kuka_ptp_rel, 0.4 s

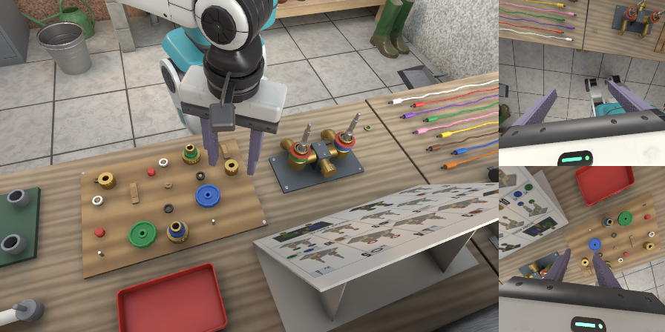R joints 117 43 -114 78 -70 89 -100, 535 -301 1020, 0 0 -100, -76 -66 0, 56. L joints 144 50 -106 108 131 -105 59, 341 229 1178, 0 0 -100, 0 -100 0, 128. Torso joints 354. Base. Camera 771 -459 1429, -43 36 -83, 57 82 6

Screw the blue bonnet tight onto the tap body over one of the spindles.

R: PTP_REL {A1 -3.93, A2 7.27, A3 -2.27, A4 -3.36, A5 -3.90, A6 -3.17, A7 2.52}
